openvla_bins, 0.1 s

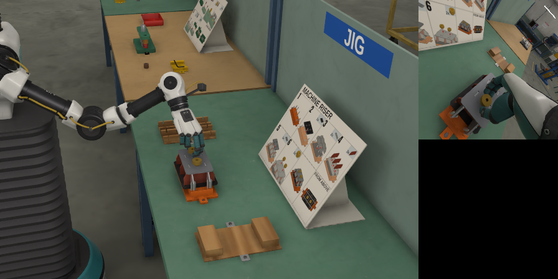R -55 32 1663, -2 86 50, 53 44 -73, 30, tips 15 24 124, 24 70 125, 6 69 125, -10 43 56, -22 42 51. Base. Camera 960, 1 -87 -50

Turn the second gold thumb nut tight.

128 128 127 127 94 107 82 128 128 128 128 128 128 128 128 128 128 129 130 129 127 131 128 128 128
